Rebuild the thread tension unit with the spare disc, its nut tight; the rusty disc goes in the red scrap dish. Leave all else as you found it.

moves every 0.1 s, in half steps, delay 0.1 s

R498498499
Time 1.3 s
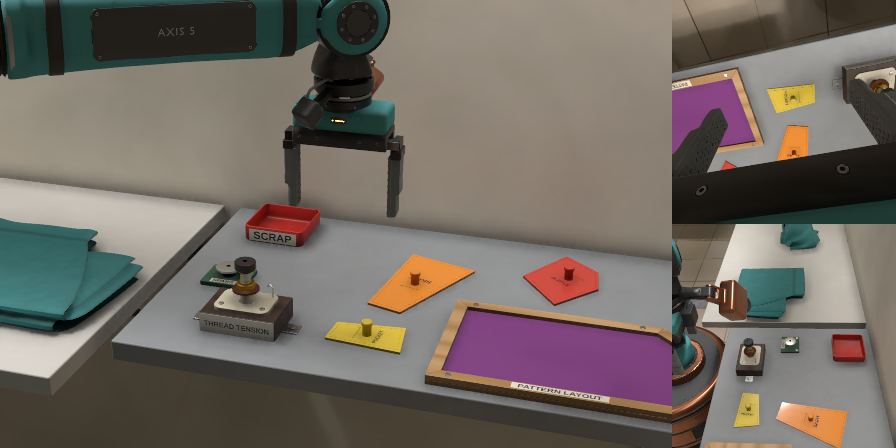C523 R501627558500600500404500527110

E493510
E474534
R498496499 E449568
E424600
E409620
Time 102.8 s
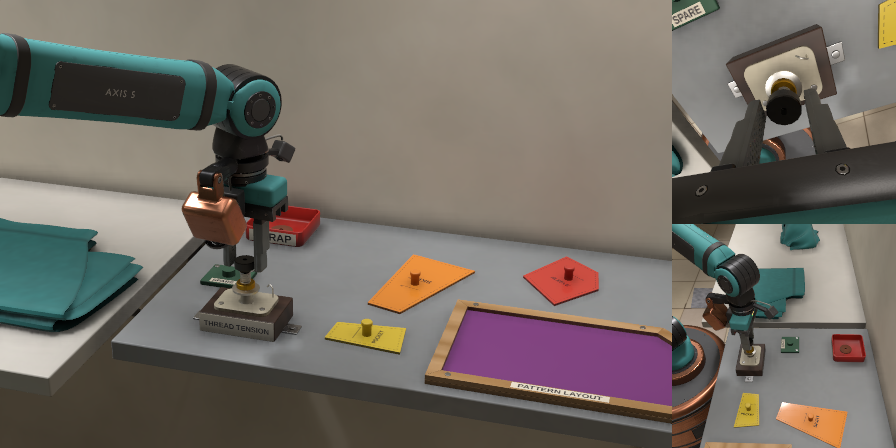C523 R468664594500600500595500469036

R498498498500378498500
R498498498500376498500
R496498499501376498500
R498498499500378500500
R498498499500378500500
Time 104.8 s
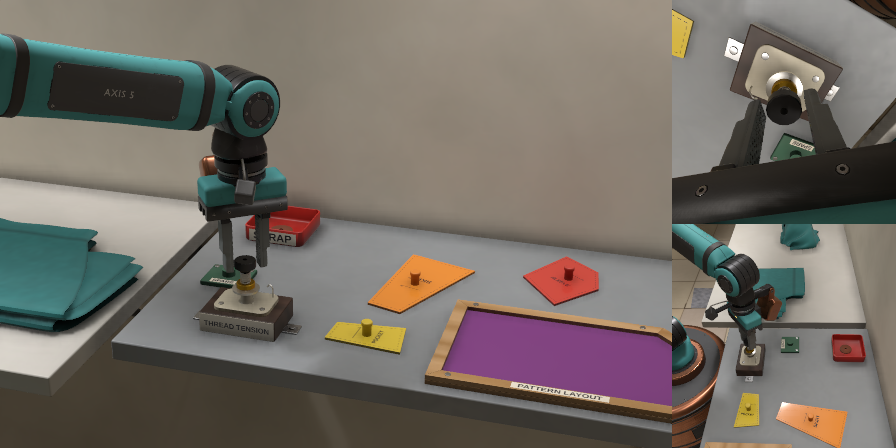C523 R468664594501600500415500447036

R498498499500378500500
R499498498498378501500
R499498498498378501500
R497498499500400500500
R498498498500442500500
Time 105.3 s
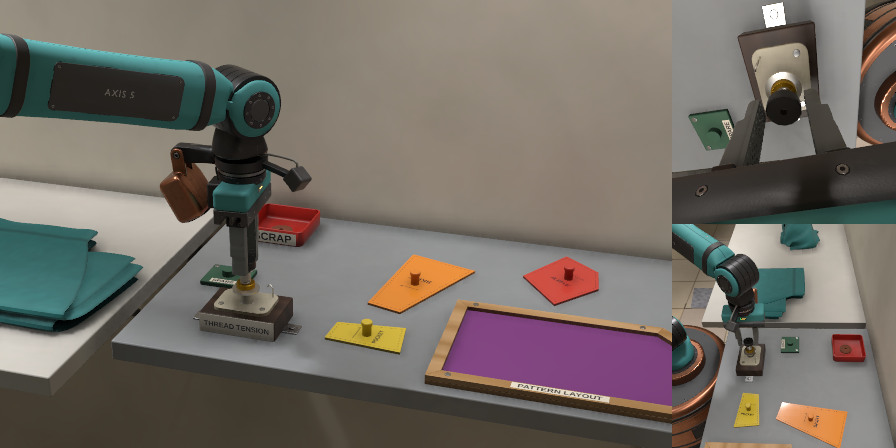C523 R468664594500600500496500400036

hold
hold
R498498500500500500485
hold
hold
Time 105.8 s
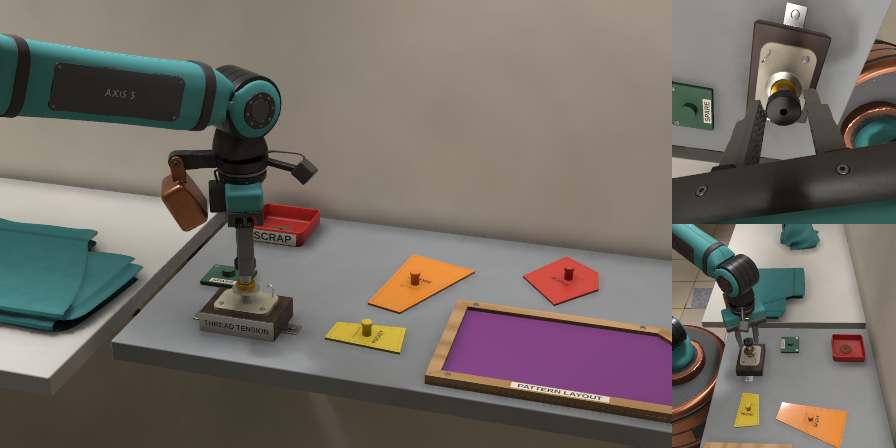C523 R468664594500600500513500401027

hold
R498496500500524500500
R498496498500566500493
R498496498500602500500
R498496498500620500500
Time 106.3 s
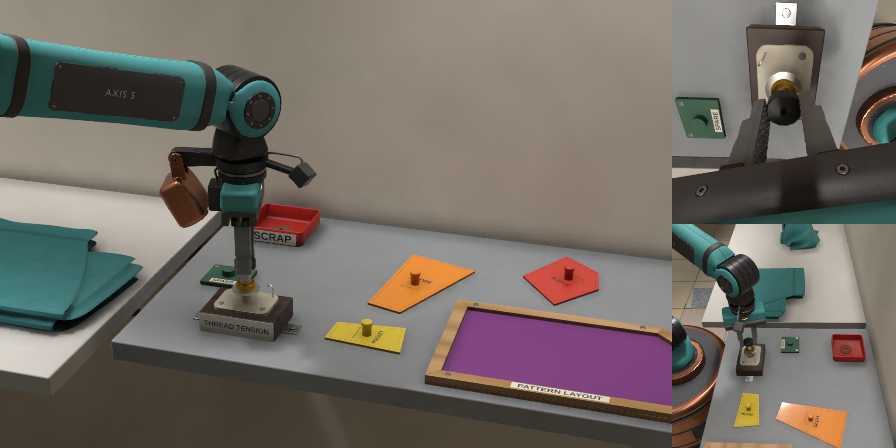C523 R468664594500600500488500401027

R498496498500622500500
R497496499500622500500
R497496499500622500500
R499496499501624499500
R498496499501624498500
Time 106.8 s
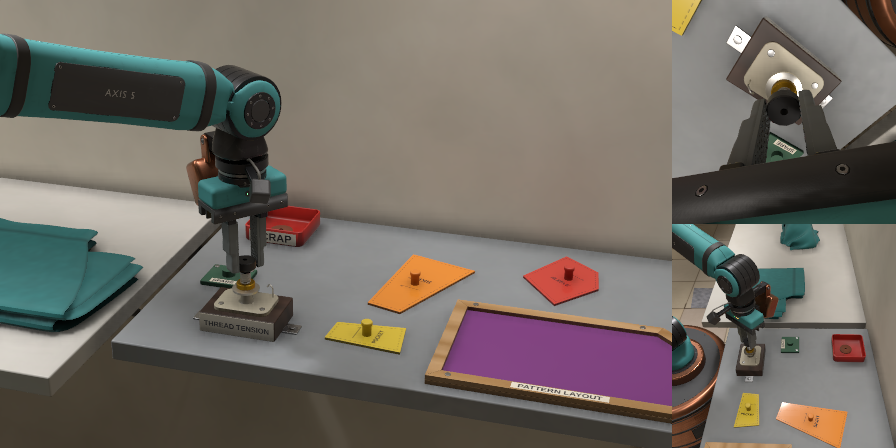C523 R468664594500600500407500463027

R498496499500622500500
R498496500500622500500
R498496500500622500500
R498496500502624500500
R500496500502624499500
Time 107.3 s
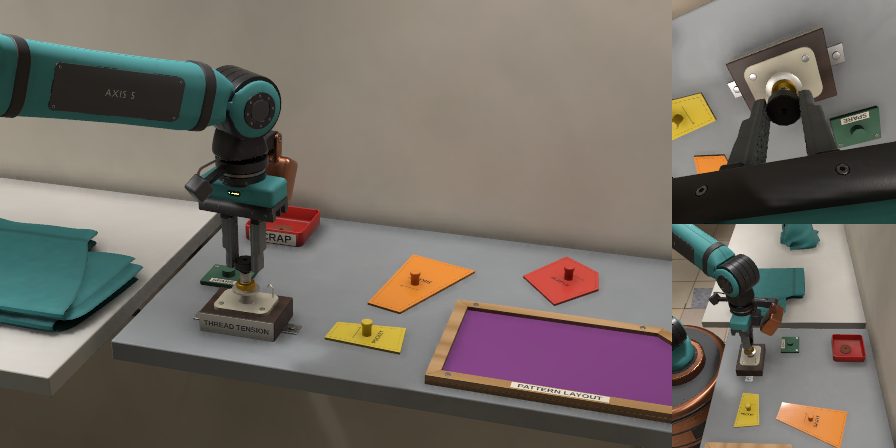C523 R468664594500600500412500548027

R499496498502624499500
R499496499501622499500
R498496499501622498500
R498496499500622500500
R500496500500624500500
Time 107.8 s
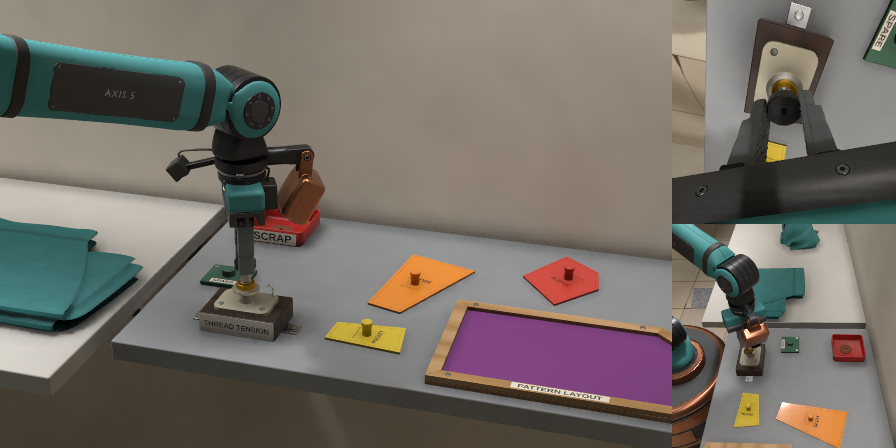C523 R468664594500600500501500600027

R500496498500624500500
R500496498500622500500
R499496498500622500500
R499496498500622500500
R499496499500624500500
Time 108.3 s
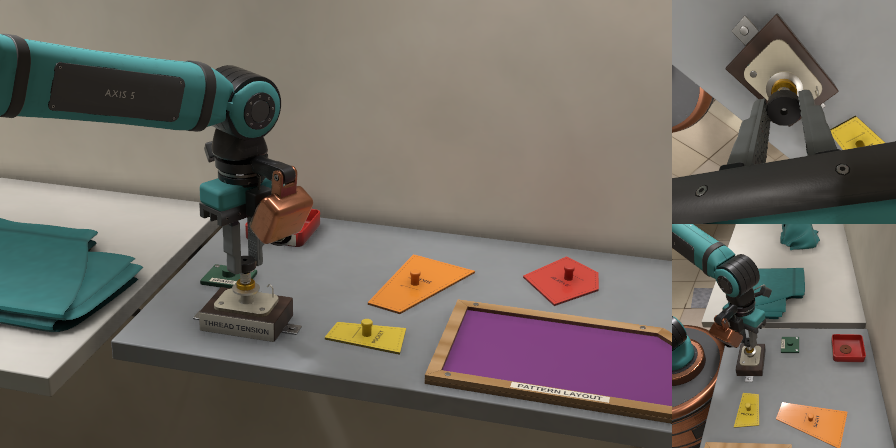C523 R468664594500600500584500554027

R498496499500624500500
R499496497500624500500
R498496498500622500500
R498496498500622500500
R498496498500600500500
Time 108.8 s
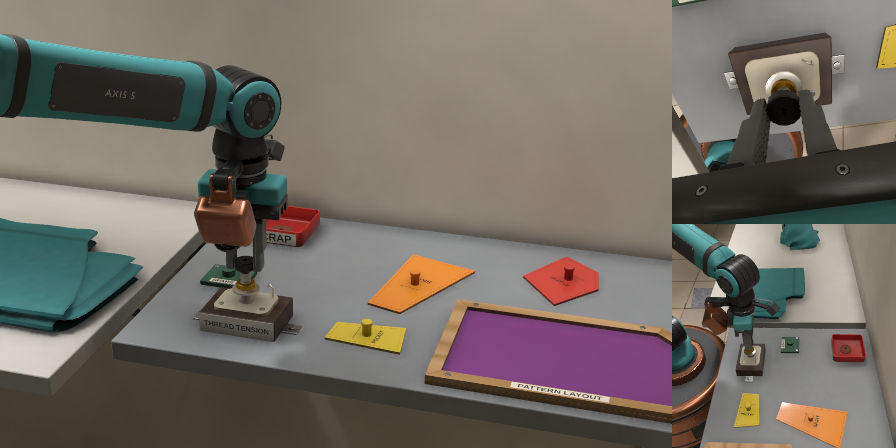C523 R468664594500600500595500469027

R499496498500558500500
hold
hold
hold
R499496498500500500510
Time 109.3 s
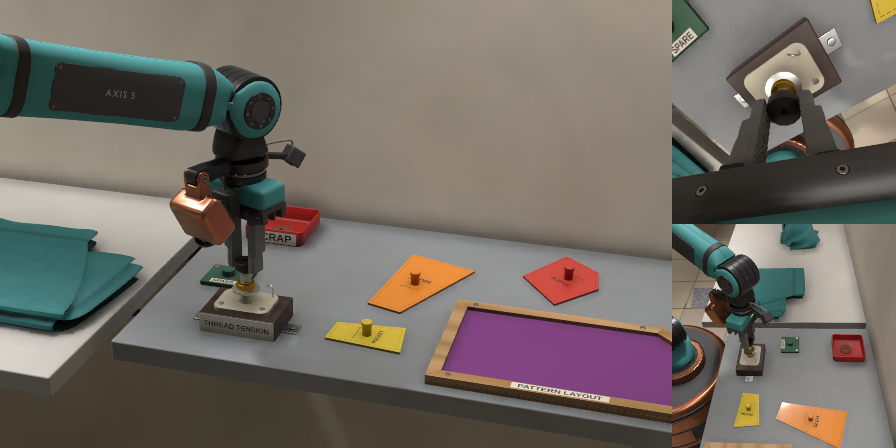C523 R468664594500600500579500438027

R499496498500500500509
hold
hold
R497498500500492500500
R497498500500456500500
R499498498500416500500
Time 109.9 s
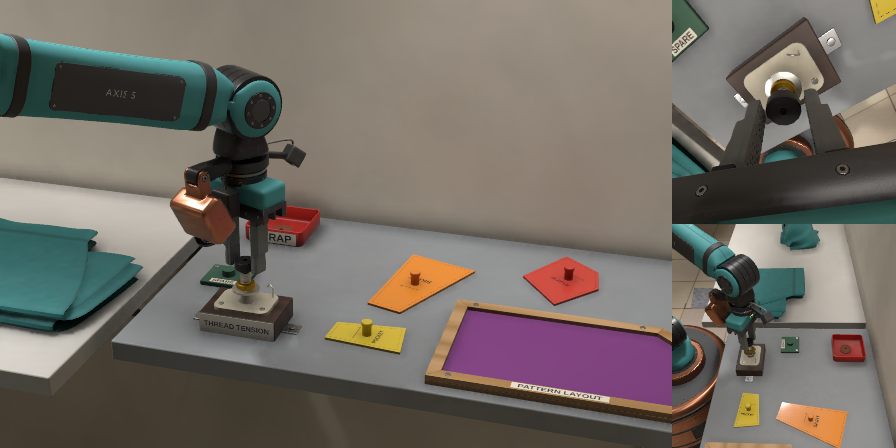C523 R468664594500600500579500439036

R499498498500388500500
R497498499499378498500
R498498499500376498500
R498498498500376498500
R498498498500378500500
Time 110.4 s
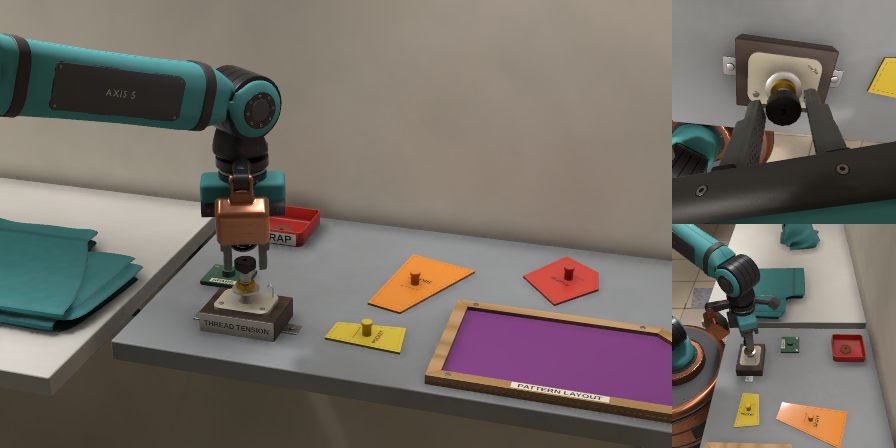C523 R468664594500600500597500526036

R496498499500378500500
R497498498500378500500
R499496499500378500500
R499496498500378500500
R499498498500376500500
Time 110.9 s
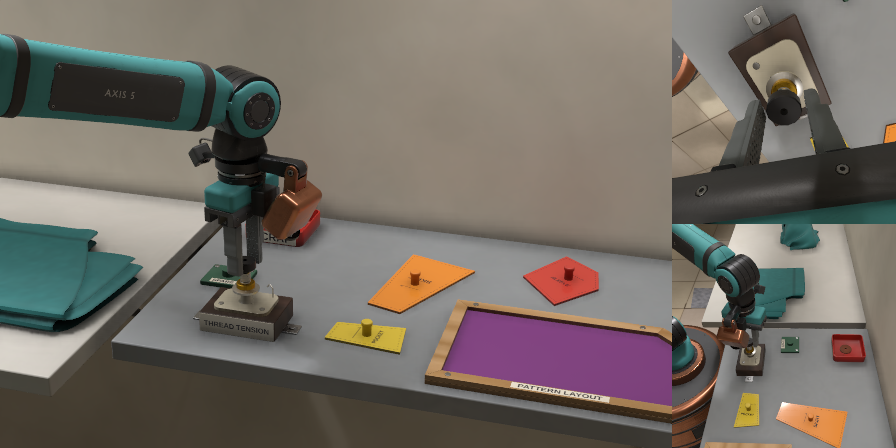C523 R468664594500600500541500591036

R498498499500376500500
R498498498500378500500
R498496500500378500500
R498498499500378500500
R498498499500378500500
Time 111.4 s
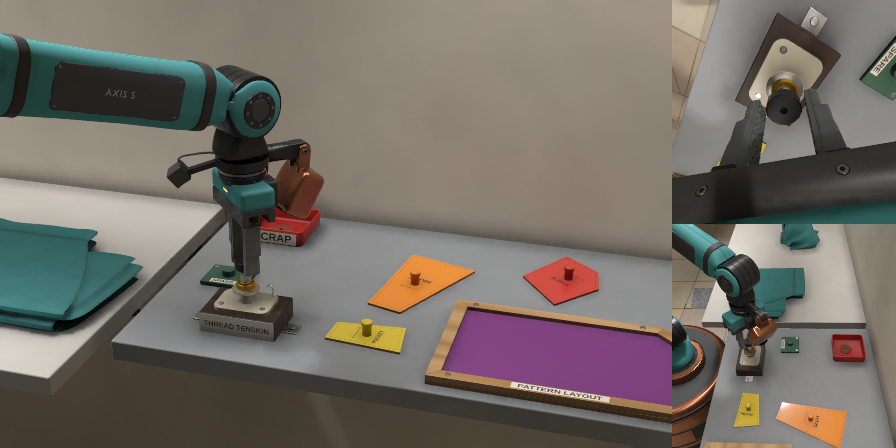C523 R468664594500600499439500579036

R497498497500378500500
R499496498500376500500
R499496498500376500500
R500498498500378500500
R498498498500378500500
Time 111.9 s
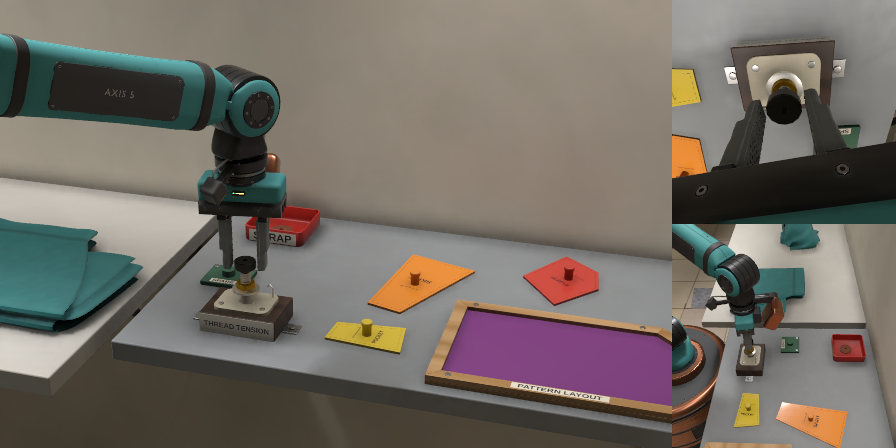C523 R468664594501600500400501503036

R498498500500378500500
R498498499500376500500
R498498499499378502500
R497498497499378501500
R499498498500378500500
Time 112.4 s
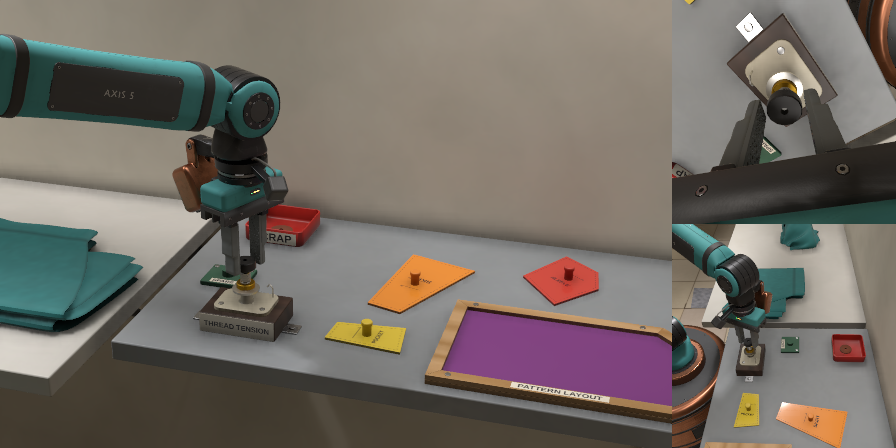C523 R468664594501600500442500419036

R497498499500384500500
R498496499500420500500
hold
hold
R498498500500500500485
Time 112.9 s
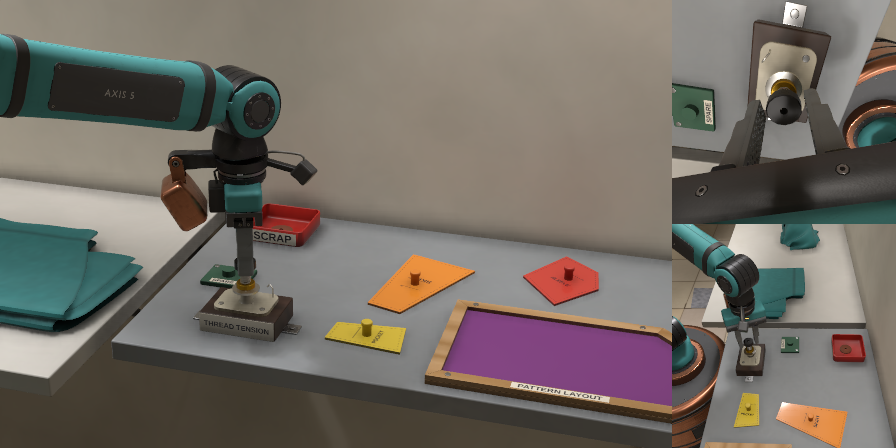C523 R468664594500600500512500401036

hold
hold
hold
R498498498500506500500
R498498498500544500493
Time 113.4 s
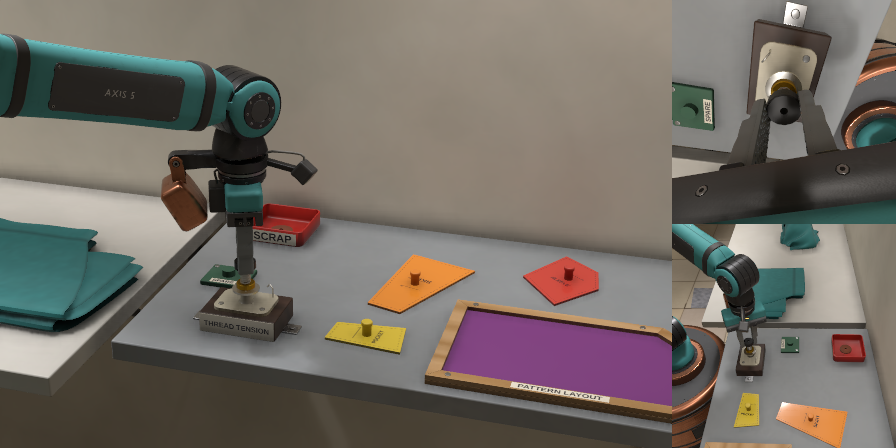C523 R468664594500600500511500401027

R498498498500584500500
R498498498500614500500
R498498498500620500500
R497498499500622500500
R499498498500622500500
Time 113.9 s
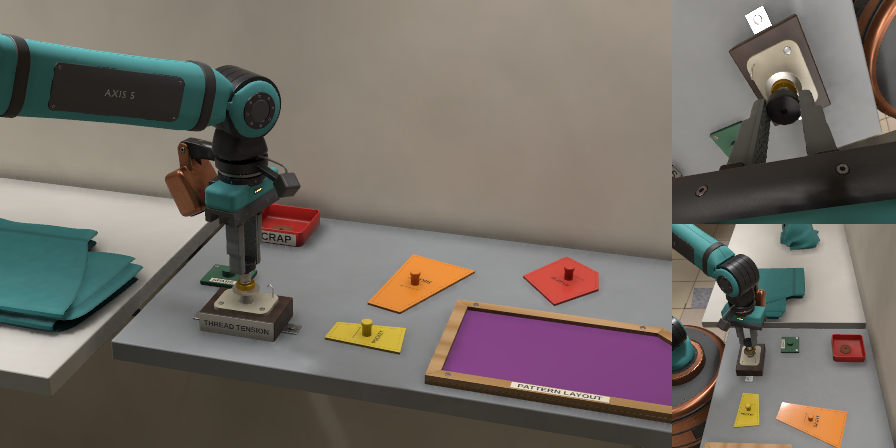C523 R468664594500600500443500418027

R499498498500624500500
R498498499500624500500
R498498499500624500500
R498498499500622500500
R498498500500622500500
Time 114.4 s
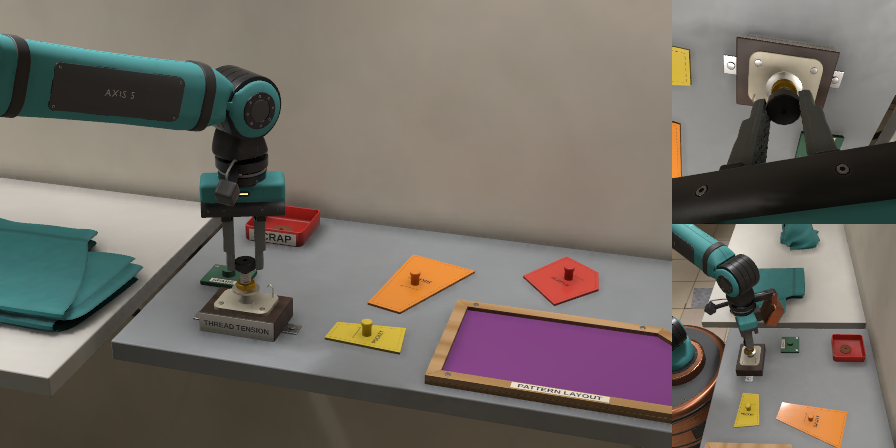C523 R468664594500600500400500502027

R498498498500622500500
R499498498502624499500
R499498498502624499500
R499498498502622499500
R498498499500622500500
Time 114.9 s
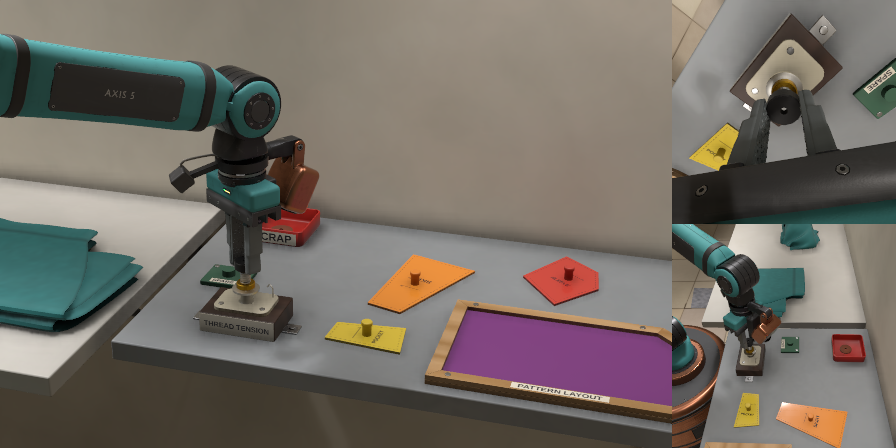C523 R468664594500600500446500584027

R498498499500622500500
R498498499500624500500
R498498498500622500500
R498498498500622500500
R499498498500622500500
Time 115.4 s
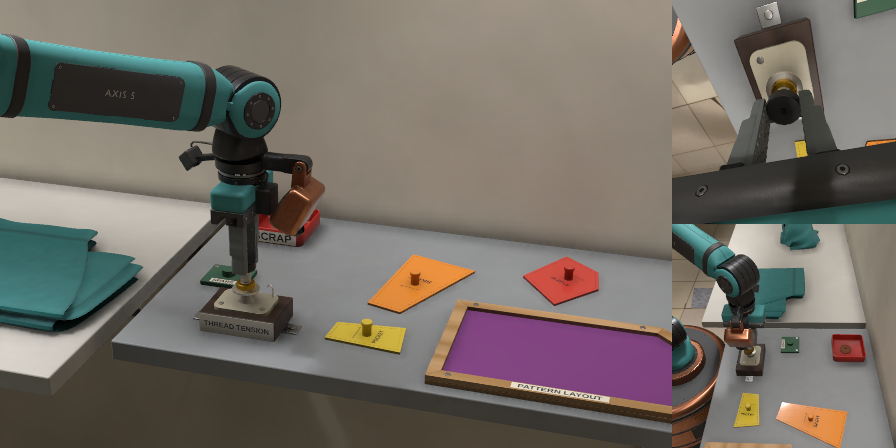C523 R468664594500600500540500592027

R499498498500624500500
R499498498502624499500
R498498499501624498500
R498498499500622500500
R498498499500622500500
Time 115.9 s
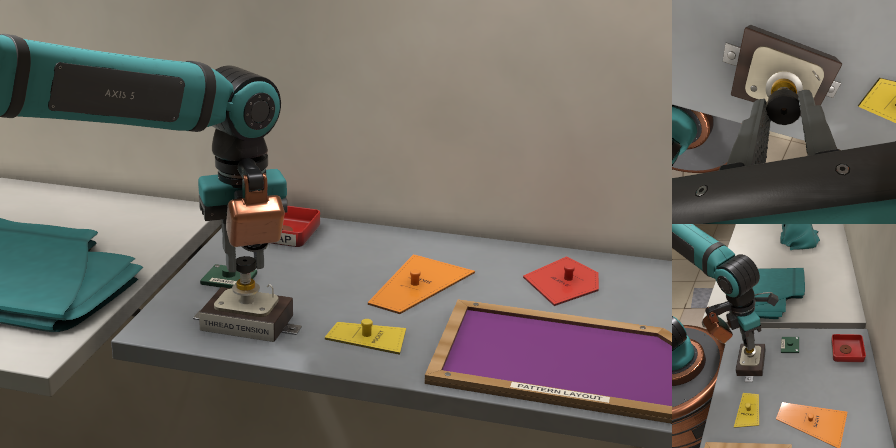C523 R468664594500600500600500508027

R498498498500622500500
R498498498500616500500
R499498498500580500500
hold
R499498498
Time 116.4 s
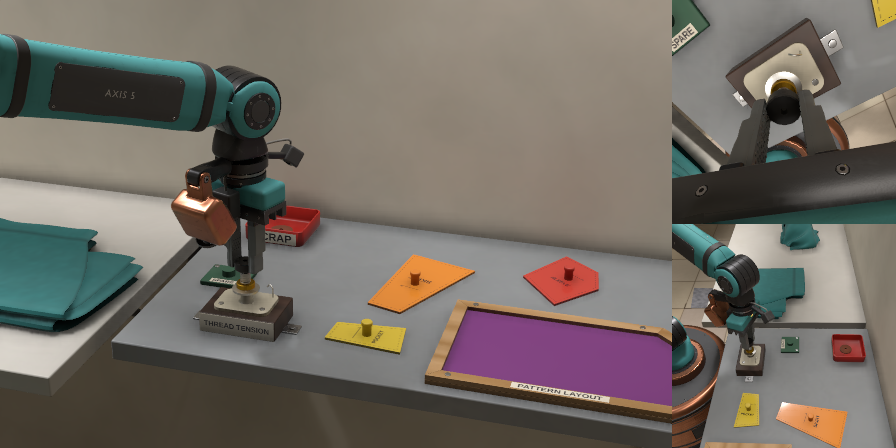C523 R468664594500600500579500439027

hold
hold
R499498498500500500510
R499498498500500500509
hold
hold
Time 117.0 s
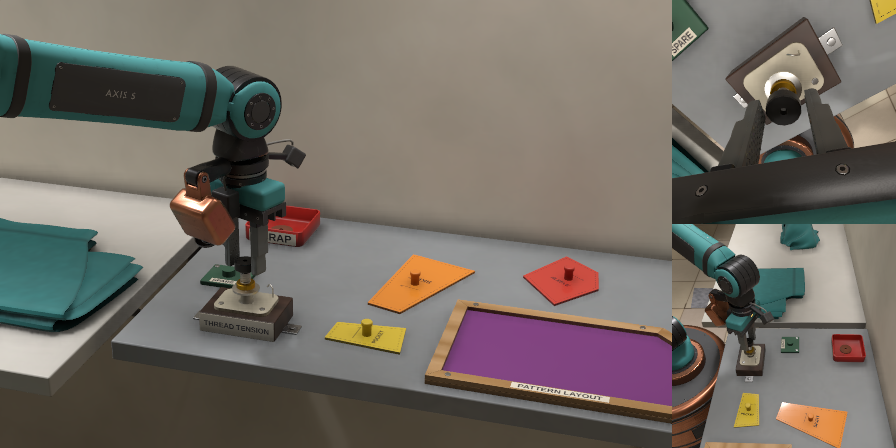C523 R468664594500600500579500439036

R497498500502476499500
R497498500500436500500
R497498500500398500500
R499498498500382500500
R499498498500378500500
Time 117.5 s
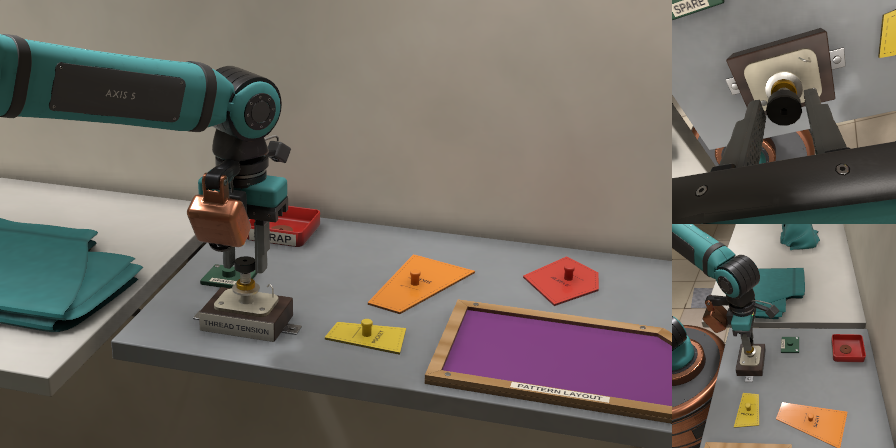C523 R468664594500600500599500487036

R498496498500378498500
R498496498500376498500
R496496499501376498500
R498498499500378500500
R498498499500378500500
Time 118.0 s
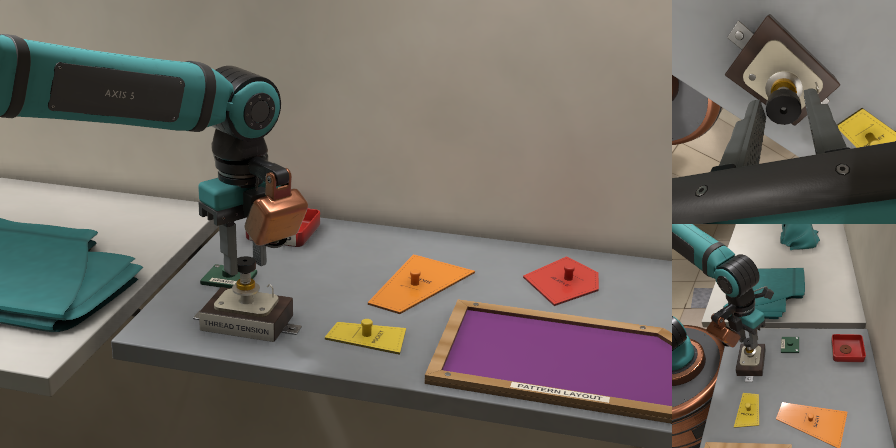C523 R468664594500600500566500575036

R499498498500378500500
R498498497500376500500
R497498499500378500500
R498498498500378498500
R498498500500378498500
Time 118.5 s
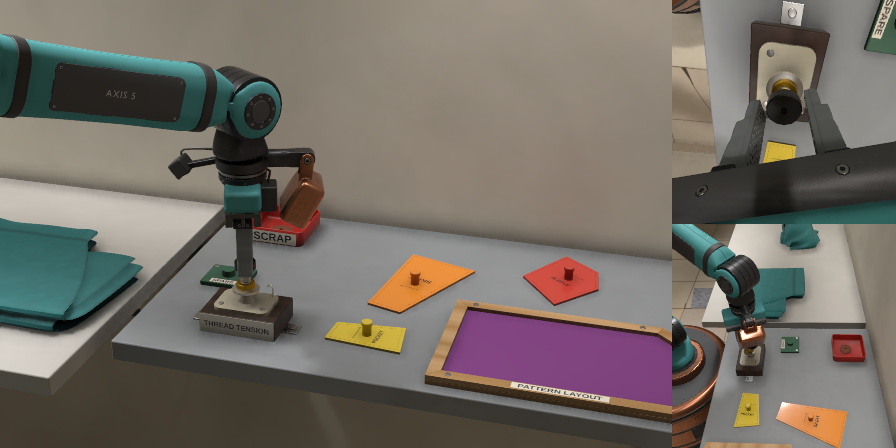C523 R468664594500600500474500597036

R499496498500376500500
R498496499500376500500
R498498499500378500500
R499498498500378500500
R499498498500378500500
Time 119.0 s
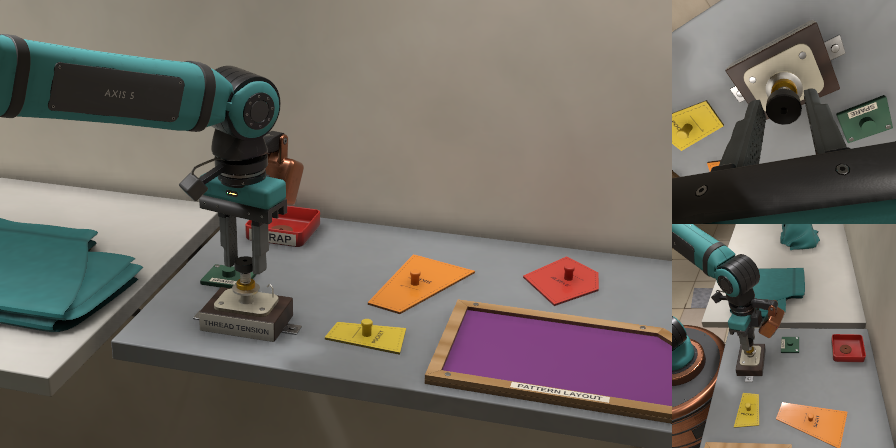C523 R468664594501600500409501541036

R497498499500400500500
R498498498500442500500
hold
hold
R498496500500500500477
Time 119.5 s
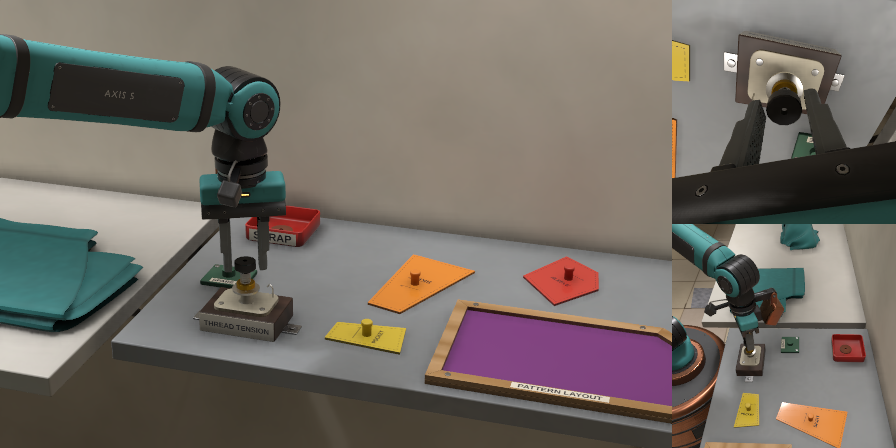C523 R468664594500600500401500487036

hold
hold
hold
R498498498500524500500
R498498498500566500500
R498498498500604500500
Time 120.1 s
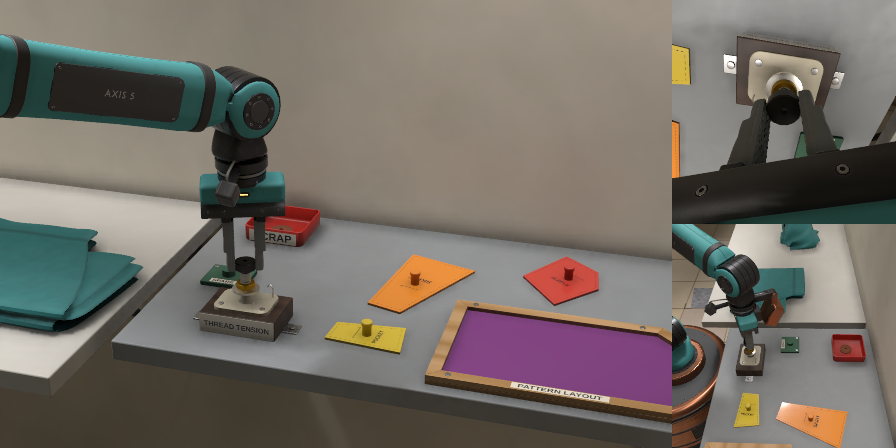C523 R468664594500600500400500503027

R498498498502620500500
R498498498502624500500
R499498498502624499500
R499498498502624499500
R499498499501624499500
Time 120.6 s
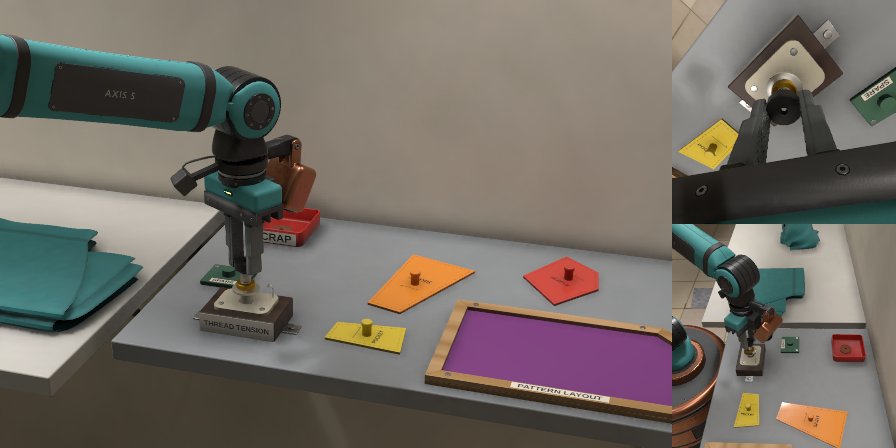C523 R468664594500600500447500585027

R498498499501624498500
R498498499500624500500
R498498500500624500500
R498498498500624500500
R498498499500600500500
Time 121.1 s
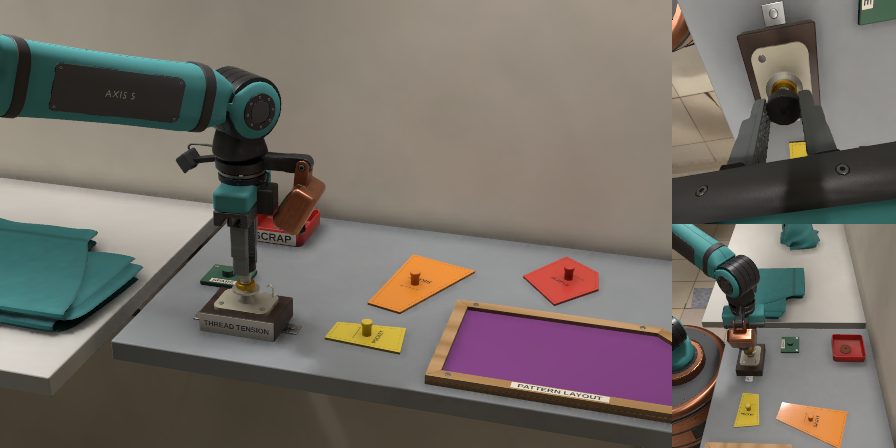C523 R468664594500600500532500595027

R499498498500558500500
hold
hold
hold
R499498498502516499500
R499498498502532499500
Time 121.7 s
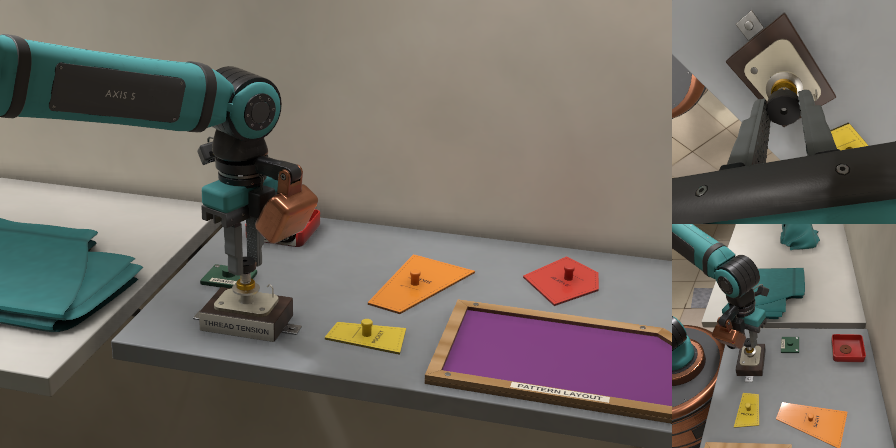C523 R468664594500600500563500578027

R499498498502544499500
R499498499501546499500
R499498499501546499500
R498498499501546498500
R498498499500548500500
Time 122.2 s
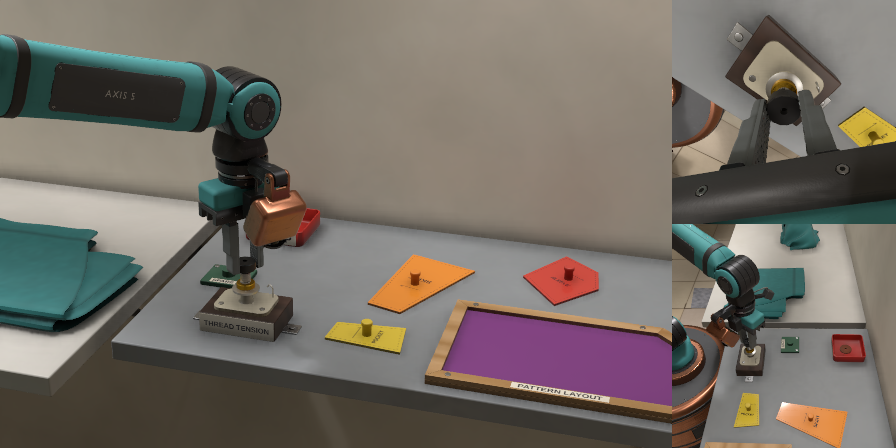C523 R468664594500600500583500556027

R498498499500546500500
R498498499500532500500
hold
hold
hold
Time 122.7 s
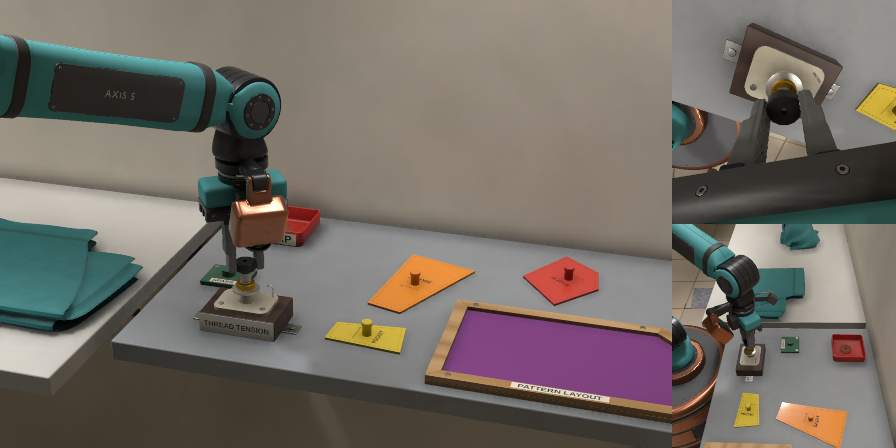C523 R468664594500600500595500532027

R498498499500504500515
hold
hold
R499496497
R499482497
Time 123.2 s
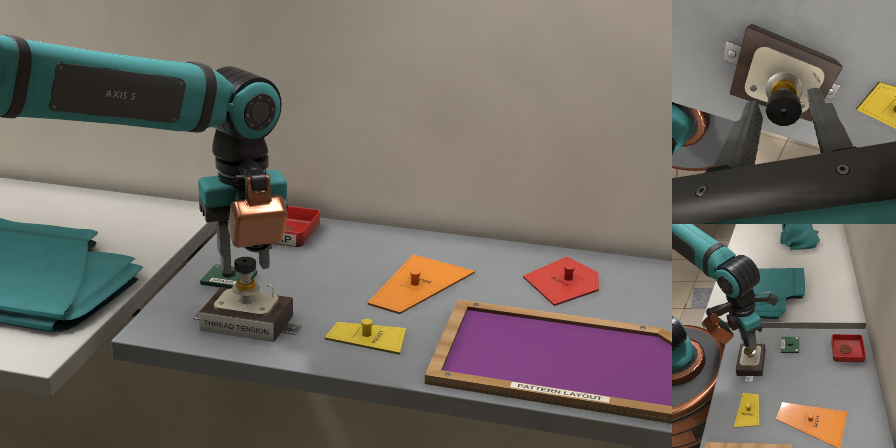C523 R468664594500600500595500531042

R499456497501498498500
R493434496501480496506
R487424489505448491500
R480432484507416488508
R476444480506396483500
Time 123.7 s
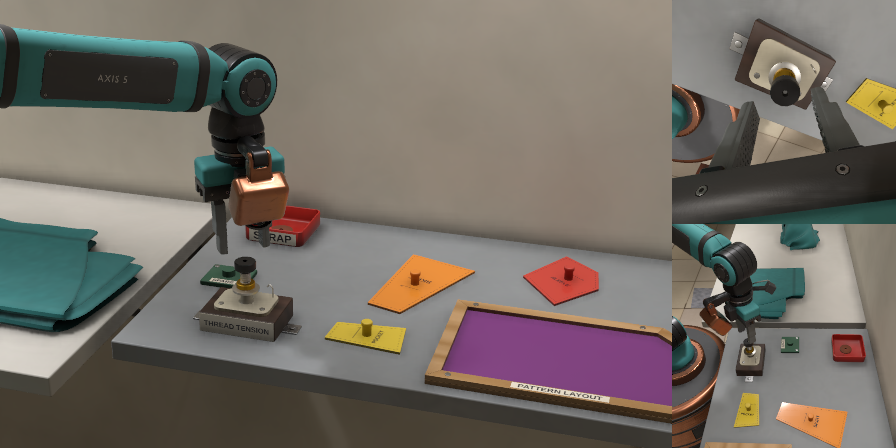C523 R467653593503600502587497549055

R475458481504388479508
R473466479501386476500
R475470479500384473507
R475472479495386471500
R476472479494388468507
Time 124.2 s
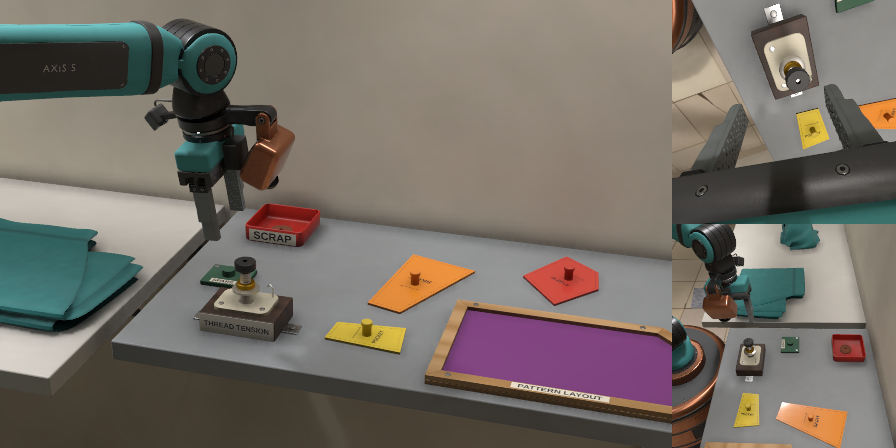C523 R461644589515598512515486598070

R475472479490392466500
R476476481490404470503
R482480484491424476500
R489488490495450484500
R494492494497476491500
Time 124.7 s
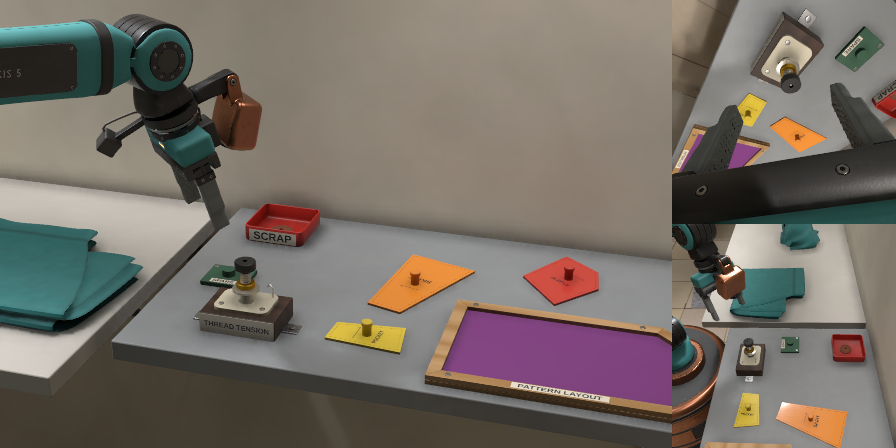C523 R457640585524595519445497584080

hold
hold
hold
hold
hold
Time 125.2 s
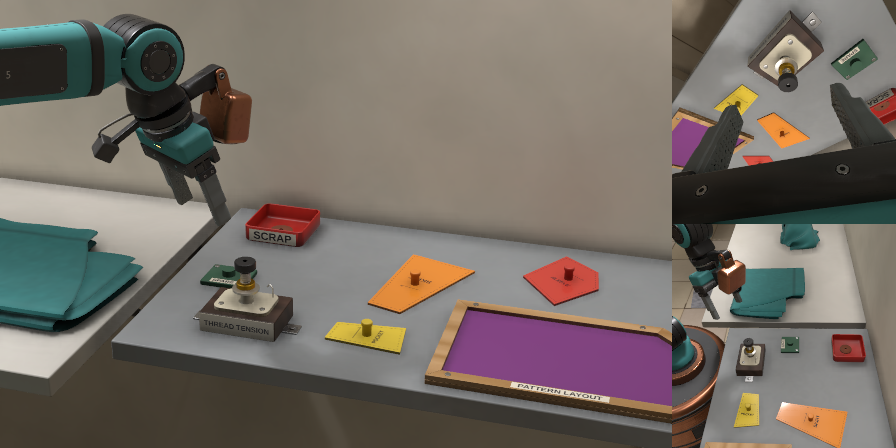C523 R456639585526594521437501577080

hold
hold
hold
hold
hold
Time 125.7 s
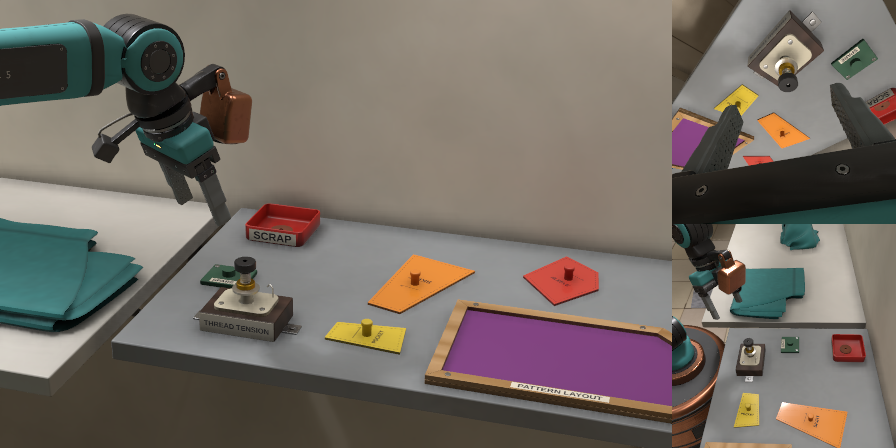C523 R456639585526594521437501577080

done
